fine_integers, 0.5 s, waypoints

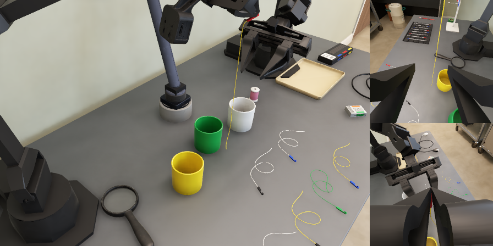R 285 -115 1220, 21 74 -64, 96 -29 -3, 0. L 279 -68 1085, 8 -86 -50, -100 -9 0, 41. Camera 562 -603 1422, -51 59 -63, 75 66 1
28459,-11548,122002,-19774,-14364,-8992,34,27901,-6824,108549,16676,-15237,9566,4101

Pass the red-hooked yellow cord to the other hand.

28458,-11548,122007,-19793,-14355,-8990,0,27626,-12049,109378,16687,-15192,9502,4115
